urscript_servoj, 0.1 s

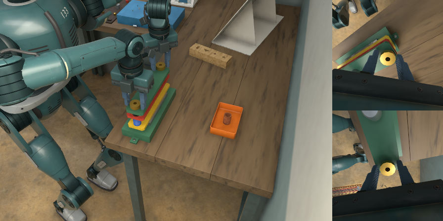R joints 112 11 -104 98 -69 78 159, 396 21 143, -1 1 -100, 98 22 -1, 42. L joints 105 60 -95 127 -79 92 -146, 351 221 142, -1 0 -100, 54 84 0, 40. Torso joints 319. Base. Camera 845 -474 765, -40 59 -70, 84 55 -2
servoj([1.9534, 0.1927, -1.8155, 1.7025, -1.2022, 1.3627, 2.7762]) # right
rq_move(158) # right
servoj([1.8271, 1.0539, -1.6553, 2.2179, -1.3807, 1.6066, -2.5557]) # left
rq_move(161) # left
set_torso([0.319])
set_base([0.000, 0.000, 0.0000])

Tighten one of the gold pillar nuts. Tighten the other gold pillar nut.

servoj([1.9512, 0.1914, -1.8148, 1.6978, -1.1986, 1.3668, 2.7702]) # right
servoj([1.8270, 1.0517, -1.6557, 2.2134, -1.3771, 1.6088, -2.5526]) # left
rq_move(158) # left
set_base([0.000, 0.000, -0.0005])
